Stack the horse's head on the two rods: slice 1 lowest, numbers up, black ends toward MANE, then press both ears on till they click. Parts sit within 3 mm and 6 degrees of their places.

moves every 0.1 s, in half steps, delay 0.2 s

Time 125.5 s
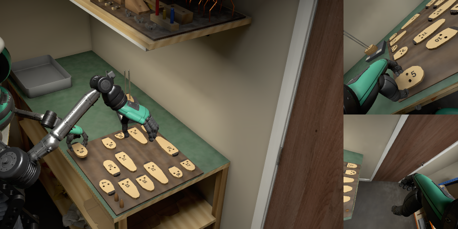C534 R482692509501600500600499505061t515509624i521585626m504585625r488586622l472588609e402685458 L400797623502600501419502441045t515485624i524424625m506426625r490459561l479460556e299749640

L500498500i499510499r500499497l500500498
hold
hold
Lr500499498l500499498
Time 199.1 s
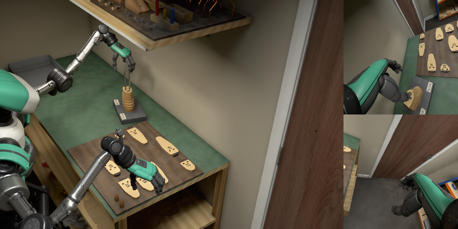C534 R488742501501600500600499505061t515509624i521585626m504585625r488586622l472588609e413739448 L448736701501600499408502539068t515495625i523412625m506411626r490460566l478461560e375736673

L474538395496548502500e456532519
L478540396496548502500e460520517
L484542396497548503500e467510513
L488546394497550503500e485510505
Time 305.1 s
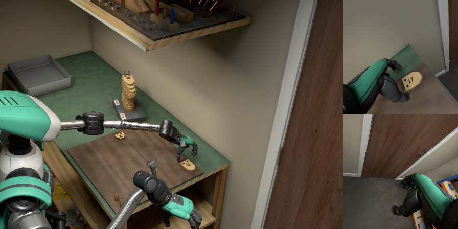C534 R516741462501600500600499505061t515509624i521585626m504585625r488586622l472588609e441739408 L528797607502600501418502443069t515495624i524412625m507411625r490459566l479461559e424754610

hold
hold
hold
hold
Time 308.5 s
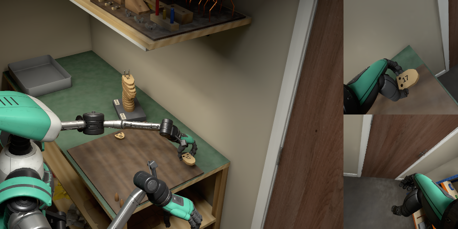C534 R517742461501600500600499505061t515509624i521585626m504585625r488586622l472588609e441739408 L529795606501600501418502443044t515484624i524425625m506425625r490459557l478459552e424754610

L449450559500508500500r500499499e453486563
L441448568500506500500e445482566
L440446572500506500500
L438448574499508501500
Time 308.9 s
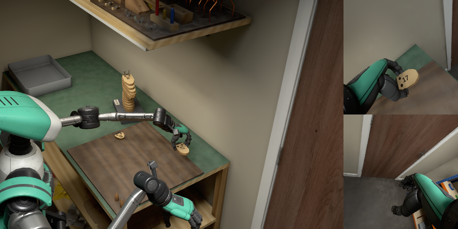C534 R517742461501600500600499505061t515509624i521585626m504585625r488586622l472588609e441739408 L521786616502600501416502446044t515484624i524425625m506425625r490458556l478458551e418752619

L438448574499508501500
L438448574500508500500
L437448572501506501500
L437450572500506503500
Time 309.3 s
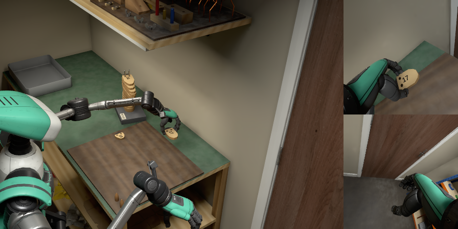C534 R517742461501600500600499505061t515509624i521585626m504585625r488586622l472588609e441739408 L508775631502600501413502450044t515484624i524425625m506425625r490457556l478458551e405749630

L440448572499506501500
L440448572500508500500
L438448574500508500500e445474525
L437448572500506500500
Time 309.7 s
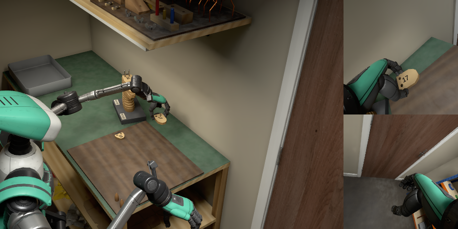C534 R517742461501600500600499505061t515509624i521585626m504585625r488586622l472588609e441739408 L495764646502600501411502455044t515484624i524425625m506425625r490457556l478458551e393745638

L437448572500506500500
L438448574500508500500
L438450574499508501500
L438450571499506501500
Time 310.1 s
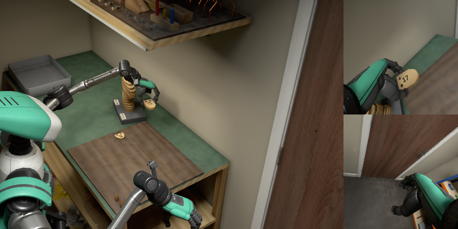C534 R517742461501600500600499505061t515509624i521585626m504585625r488586622l472588609e441739408 L481754661502600501409502459044t515484624i524425625m506425625r490457556l478458551e382741642

L438450571501506501500
L441454571501506501500
L445460566500506500500
L457476550500504500500
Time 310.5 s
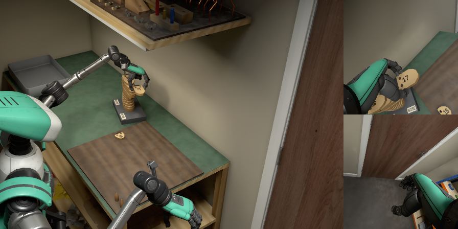C534 R517742461501600500600499505061t515509624i521585626m504585625r488586622l472588609e441739408 L468743676502600501407502464044t515484624i524425625m506425625r490457556l478458551e376737643

L470492532
L485500516500502500500
hold
hold
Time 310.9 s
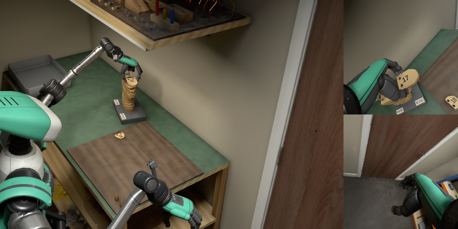C534 R517742461501600500600499505061t515509624i521585626m504585625r488586622l472588609e441739408 L460739685502600501406502467044t515484624i524425625m506425625r490457556l478458551e374735644

hold
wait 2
L501498499
hold
hold
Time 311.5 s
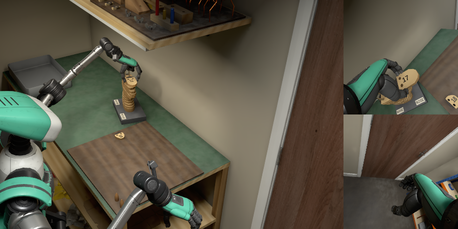C534 R517742461501600500600499505061t515509624i521585626m504585625r488586622l472588609e441739408 L460739686502600500406502467044t515484624i524425625m506425625r490457556l478458551e374735644

hold
B499502500
B497508500
B494518500
B491527499
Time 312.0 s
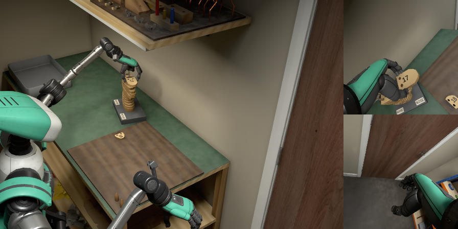C534 R517742461501600500600499505061t515509624i521585626m504585625r488586622l472588609e441739408 L460739685502600501406502467044t515484624i524425625m506425625r490457556l478458551e374735644

B488535499
B485541500
B484545500
B483547499
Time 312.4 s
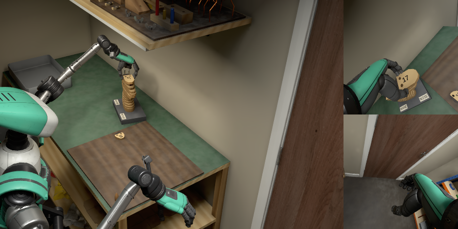C534 R511742469501600501600499505061t515509624i521585626m504585625r488586622l472588609e435739417 L455739694502600501405502467044t515484624i524425625m506425625r490457556l478458551e368735653

B484546499
B484544499
B486540500
B488535499
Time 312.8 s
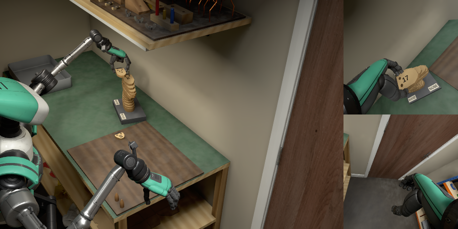C534 R499742486501600500600499505061t515509624i521585626m504585625r488586622l472588609e423739434 L443739711502600500405502468044t515484624i524425625m506425625r490457556l478458551e357735669

B491527500
B494518500
B497508500
hold
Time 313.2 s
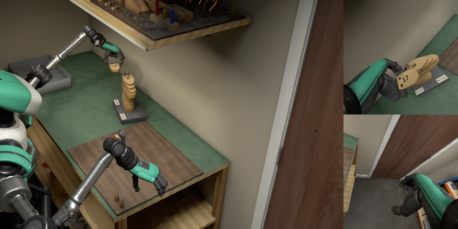C534 R489741500501600500600499504061t515509624i521585626m504585625r488586622l472588609e414739447 L434740724502600500405502468044t515484624i524425625m506425625r490457556l478458551e348735682

Lt500480496m500510498
hold
hold
hold
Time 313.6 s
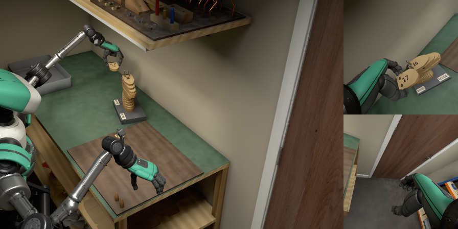C534 R489742501501600500600499504061t515509624i521585626m504585625r488586622l472588609e413739448 L433739725502600501405502468044t514484624i524425625m506425625r490457556l478458551e347735684

hold
hold
hold
Lt503480496
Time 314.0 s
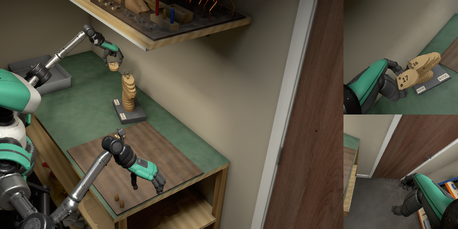C534 R489742501501600500600499504061t515509624i521585626m504585625r488586622l472588609e413739448 L433739726502600500405502468044t513484624i524425625m507424625r490457556l478458551e347735684

hold
hold
hold
hold
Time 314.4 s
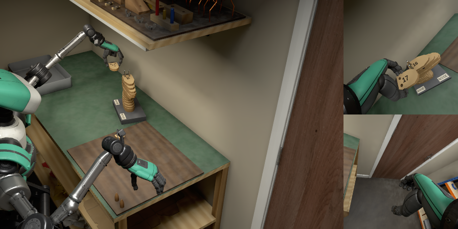C534 R489742501501600500600499504061t515509624i521585626m504585625r488586622l472588609e413739448 L433739725502600500405502468044t514484624i524425625m507425625r490457556l478458551e347735684

L518500495
L538502488500498500500
L554502485
L561504483500498500500
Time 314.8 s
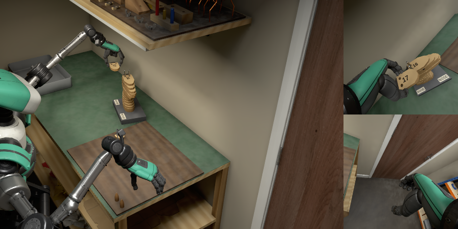C534 R489742501501600500600499504061t515509624i521585626m504585625r488586622l472588609e413739448 L436739725502600500405502468044t514484624i524425625m507425625r490457556l478458551e348735684

L561504483500498500500
L554504485
L538506488501498499500
L519510493
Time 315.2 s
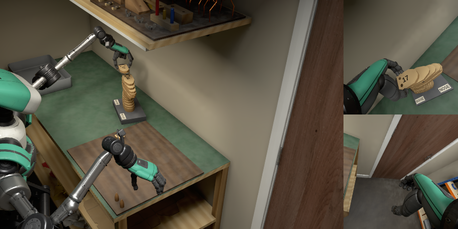C534 R489742501501600500600499504061t515509624i521585626m504585625r488586622l472588609e413739448 L448740722501600500406501466044t514484624i524425625m507425625r490457556l478458551e359735682

L507516498
L501516499
L500510500
hold
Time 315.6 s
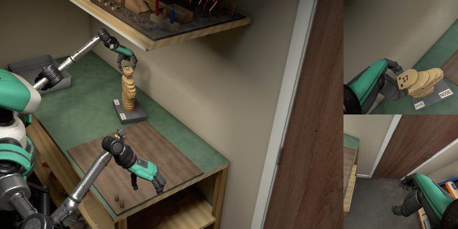C534 R489742501501600500600499504061t515509624i521585626m504585625r488586622l472588609e413739448 L452743721502600501406502466044t514484624i524425625m507425625r490457556l478458551e363735680

hold
hold
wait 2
L497500500
hold
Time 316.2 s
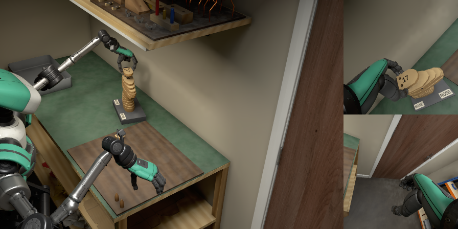C534 R489742501501600500600499504061t515509624i521585626m504585625r488586622l472588609e413739448 L452744721502600501406502466044t514484624i524425625m507425625r490457556l478458551e362736680

hold
L499498501
hold
hold
L499502499
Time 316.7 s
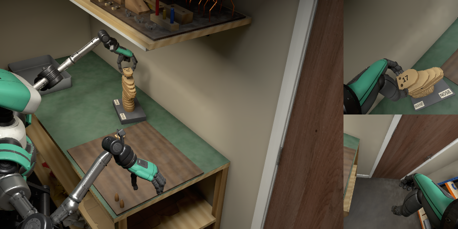C534 R489742501501600500600499504061t515509624i521585626m504585625r488586622l472588609e413739448 L452744721502600501406502466044t514484624i524425625m507425625r490457556l478458551e362736681

L500516500
L500532500
L499538501
L497534500
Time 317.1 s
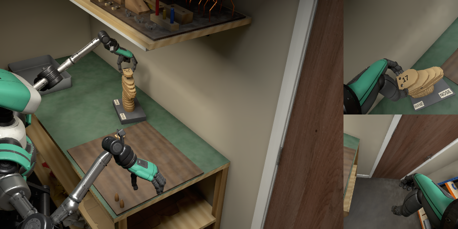C534 R489742501501600500600499504061t515509624i521585626m504585625r488586622l472588609e413739448 L452746721502600501406502466044t514484624i524425625m507425625r490457556l478458551e361736681

L500520500
hold
hold
hold
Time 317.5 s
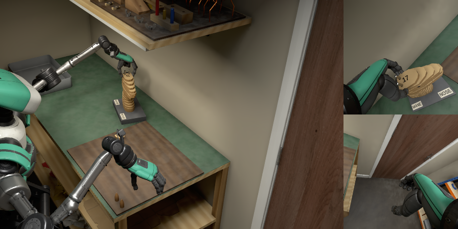C534 R489742501501600500600499504061t515509624i521585626m504585625r488586622l472588609e413739448 L452752721502600501406502466044t514484624i524425625m507425625r490457556l478458551e359739681

Lt501490499i499505500m500505499
L499502499t500499500i500501500m500501500
Lt500501500i500499500m500499500
Lt500501500i500498500m500498500
L499500501t500502500i500498500m500498500
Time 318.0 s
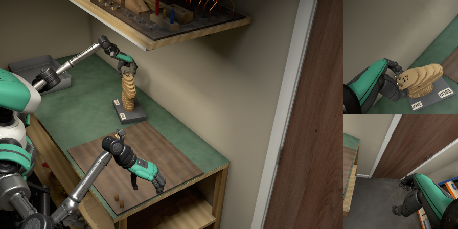C534 R489742501501600500600499504061t515509624i521585626m504585625r488586622l472588609e413739448 L452752721502600501406502466046t514485624i524424625m507424626r490457556l478458551e359739681

L499496501t500503500i500498500m500498500
L500480503t500508500i500492500m500492500r500501502l501502502
L501464499i500492500m500491500r500502506l500501503
L512458475500496500500l500502505
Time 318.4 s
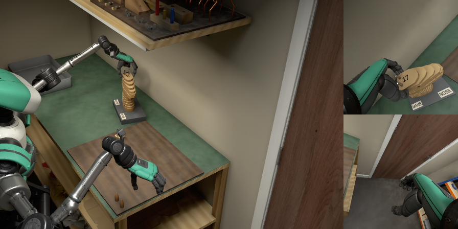C534 R489742501501600500600499504061t515509624i521585626m504585625r488586622l472588609e413739448 L452752721502600501406502466052t514488624i524421625m507421626r490457556l478458551e359739682

L524464446500494500500r500501503
L536476419501494501500t501500500i500499500m499500500r500500502
L540488402500492500500r500500502l501500502
L537500391500492500500
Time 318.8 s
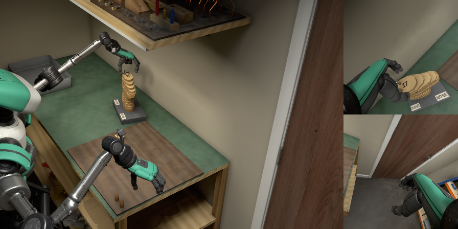C534 R489742501501600500600499504061t515509624i521585626m504585625r488586622l472588609e413739448 L455744714502600501407502463066t514494624i524414625m507413626r490459562l478460556e362737680

L529512391500492500500r500500502l500500502e512508495
L515528394500492500500r500500502l500500502
L501546401497492500500
L486564412497492500500r500500501
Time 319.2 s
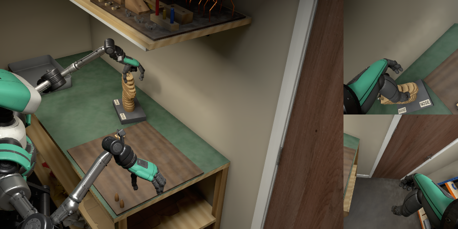C534 R489742501501600500600499504061t515509624i521585626m504585625r488586622l472588609e413739448 L463745692502600502410502457065t515493624i524413625m506413626r490459564l478461558e366739679

L476578425499492501500
L467588438500492500500
L462594447500494500500
L458596454499494501500
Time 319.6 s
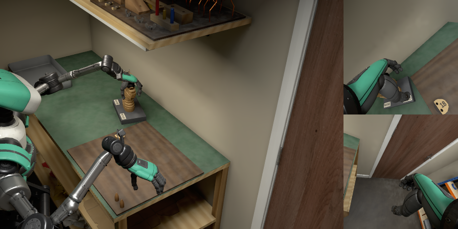C534 R489742501501600500600499504061t515509624i521585626m504585625r488586622l472588609e413739448 L460759674502600502412502452065t515493624i524413625m506413626r490459566l478461559e362744680

L458596460499492501500e457512509
L460596464497492500500e459508506
L463592466500492500500e466510505
L470578473500494500500
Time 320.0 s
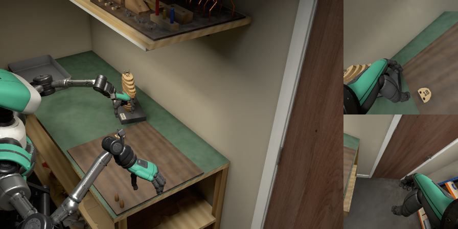C534 R489742501501600500600499504061t515509624i521585626m504585625r488586622l472588609e413739448 L451780665502600502415502447065t515493624i524413625m506413626r490459566l478461559e352749682

L481562483499496501500
L491540492
L494524497500498500500
L497512500
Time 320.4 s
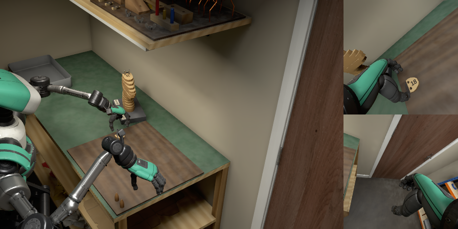C534 R489742501501600500600499504061t515509624i521585626m504585625r488586622l472588609e413739448 L446795660501600501417502444065t515493624i524413625m506413626r490459566l478461559e347751682

hold
hold
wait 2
L500518494500498500500t500494500i500505500m500505500
L501536490
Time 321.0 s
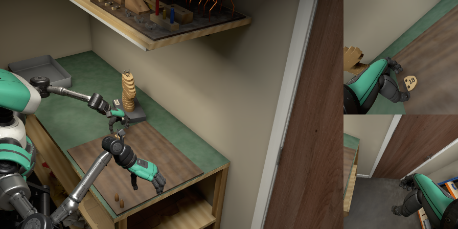C534 R489742501501600500600499504061t515509624i521585626m504585625r488586622l472588609e413739448 L445797659502600501418502443065t515493624i524413625m506413626r490459566l478461559e346752682

L501542493t500494500i500505500m500505500
L501532496t500495500i500505500m500505500
L500518500i500505500m500506500
L499510499t500496500i500505500m500506499
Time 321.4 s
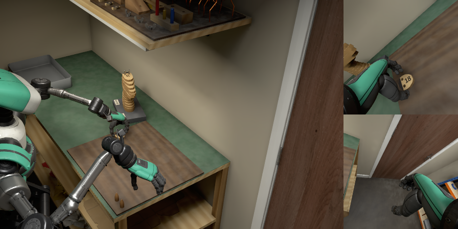C534 R489742501501600500600499504061t515509624i521585626m504585625r488586622l472588609e413739448 L445803658501600501418502443055t515488624i524418625m506418626r490459566l478461559e347754682

Lt500496500i500505500m500506499
Li500505500m500505500
Lt500501500i500505500m501500500
Lt500498500i500502500m500501500
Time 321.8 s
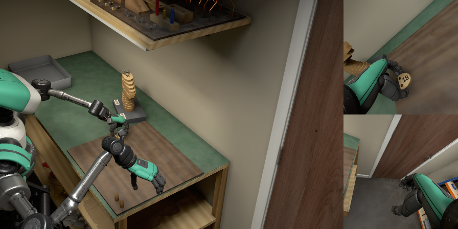C534 R489742501501600500600499504061t515509624i521585626m504585625r488586622l472588609e413739448 L445805658502600501418502442044t515484624i524424626m506425625r490459566l478461559e347755681

Lt500489499i499504499m500505499r500500498l501500498
L500498500t501481497i499507498m500508498r500500497
L499480501t502478496i499509498m500509497l501500497
L500460503t502478496i499511498m500510497r500500497
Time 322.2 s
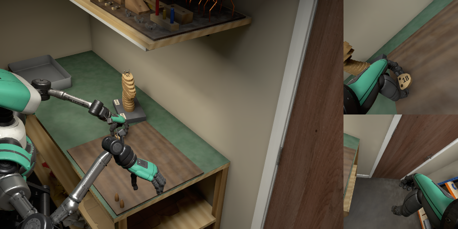C534 R489742501501600500600499504061t515509624i521585626m504585625r488586622l472588609e413739448 L445805658501600501418502442043t515484624i524427626m506426625r490459565l479461559e347755681

L500448500r500500497l500500498
L499452499i499510498m500511497l500500498
L499470499r500500497l500500498
hold
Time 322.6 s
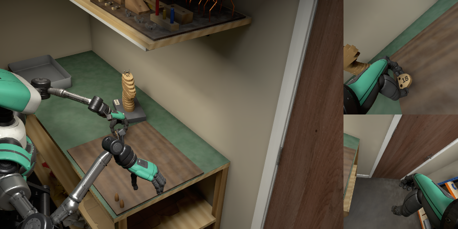C534 R489742501501600500600499504061t515509624i521585626m504585625r488586622l472588609e413739448 L445799658502600501418502442040t515482624i524428625m506426625r490460561l479460556e347753682

Lr500499497l500499498
hold
L500498500
L501498499m499511497r499499499l500499498e501514496
Le502532491
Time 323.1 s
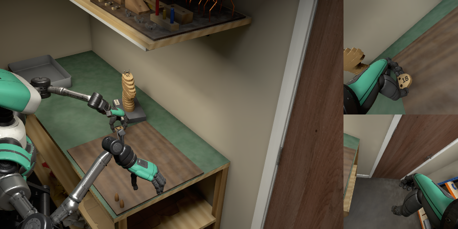C534 R489742501501600500600499504061t515509624i521585626m504585625r488586622l472588609e413739448 L445795658502600501418502443040t515482624i524428625m507426625r491459558l479460553e347752682

Le501546487
Lr500499499e499552483
Le500554479
Le503558473
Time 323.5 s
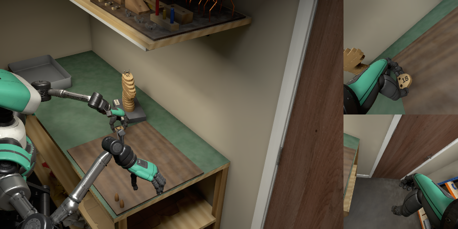C534 R489742501501600500600499504061t515509624i521585626m504585625r488586622l472588609e413739448 L446795658502600501418502443040t515482624i524428625m506426625r490458557l478459551e348758680

L499500501e505564467
Le507566463
Le508558461
L500500500500498500500
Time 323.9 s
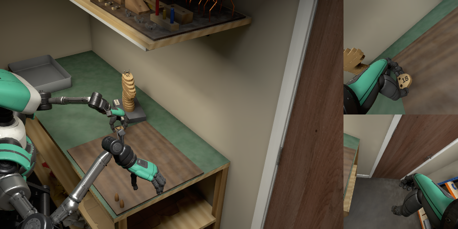C534 R489742501501600500600499504061t515509624i521585626m504585625r488586622l472588609e413739448 L446795658502600501418502443040t515482624i524428625m506426625r490457556l478459551e348770675

hold
hold
hold
L495482512501502501500
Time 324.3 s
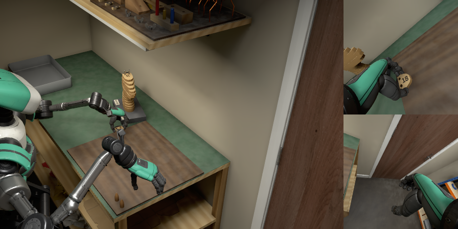C534 R489742501501600500600499504061t515509624i521585626m504585625r488586622l472588609e413739448 L445795658502600501419502442040t515482624i524428625m506426625r490457556l478459551e349778670

L491462525500504500500
L485444546500508500500
L479436562500510500500
L475430575500510500500
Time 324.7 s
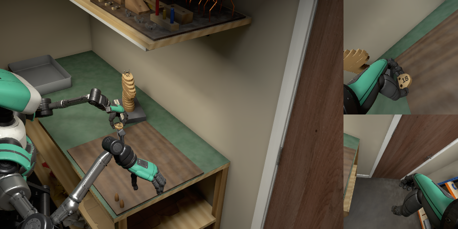C534 R489742501501600500600499504061t515509624i521585626m504585625r488586622l472588609e413739448 L444790661502600501417502444040t515482624i524428625m506426625r490457556l478459551e348776672

L476428578500508500500
L476428581500508500500
L479428580500510500500
L480430582500510500500
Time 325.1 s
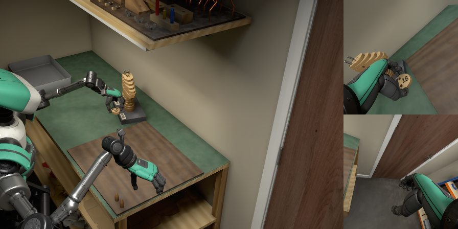C534 R489742501501600500600499504061t515509624i521585626m504585625r488586622l472588609e413739448 L439776677502600501414502449040t515482624i524428625m506426625r490457556l478459551e343768677

L481430580500510500500
L484430583500510500500
L487432583501508501500
L490432585501508501500t500479495
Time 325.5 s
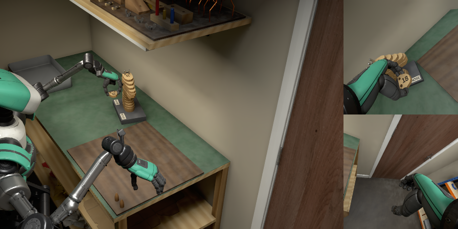C534 R489742501501600500600499504061t515509624i521585626m504585625r488586622l472588609e413739448 L435761694502600500410502456040t515482624i524428625m506426625r490457556l478459551e341760680

L493434585500510500500
L494436584500510500500
L497442578501508499500
L497454562501506499500
